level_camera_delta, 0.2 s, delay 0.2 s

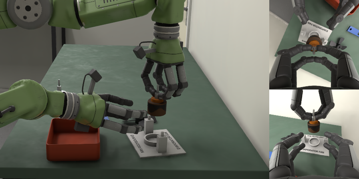R 7 369 918, 86 28 43, 45 0 -89, 56, tips 18 -36 147, 18 36 146, -18 36 146, -18 -35 146. L 80 336 959, 1 100 0, -59 0 81, 7, tips 18 11 130, 18 -12 130, -18 -6 131, -18 6 131. Base. Camera 1306, 1 32 95, 100 -3 0

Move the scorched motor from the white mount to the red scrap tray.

R504499502500500500501t500501500i500501500m500500500r500500500 L500499500500500500493t500489494i500515490m500516489r500484489 B500500500
